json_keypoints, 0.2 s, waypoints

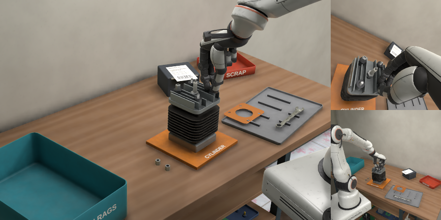R 476 141 205, 0 -1 -100, 99 -12 0, 3, tips 22 54 176, 34 79 178, 9 79 178, -14 61 80, -32 59 72. Base. Camera -661 964 904, 75 -44 -49, -49 -87 2
{"arm": {"points": [476.9, 142.3, 325.3, 464.8, 142.8, 205.4, 487.9, 140.0, 205.3], "thumb": [22.3, 54.0, 176.3], "index": [34.5, 78.5, 177.9], "middle": [9.2, 78.7, 177.6], "ring": [-14.3, 61.2, 79.6], "little": [-31.5, 59.1, 72.1]}, "base": [0.0, 0.0, 0.000]}

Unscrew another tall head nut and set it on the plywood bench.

{"arm": {"points": [476.2, 140.8, 331.6, 463.7, 142.6, 211.6, 489.6, 139.8, 211.7], "thumb": [22.3, 52.1, 176.3], "index": [33.5, 80.6, 178.0], "middle": [9.2, 79.3, 177.7], "ring": [-14.6, 60.8, 79.9], "little": [-31.0, 59.1, 72.0]}, "base": [-0.1, 0.0, 0.000]}
